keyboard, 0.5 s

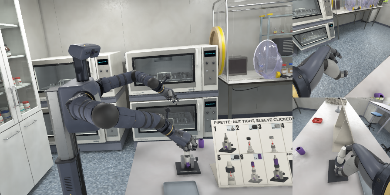R 158 525 984, 19 89 42, 90 1 -43, 48, tips 15 15 124, 24 78 126, 6 78 125, -10 41 66, -22 40 59. L 174 411 1412, 54 82 -19, -33 0 -94, 32, tips 15 -14 125, 15 -79 126, 6 -44 74, -9 -41 66, -21 -39 59. Base. Camera 1554, -2 25 97, 100 8 0

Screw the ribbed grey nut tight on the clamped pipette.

R> r1 s1 q16 l1 little 1 -1 1
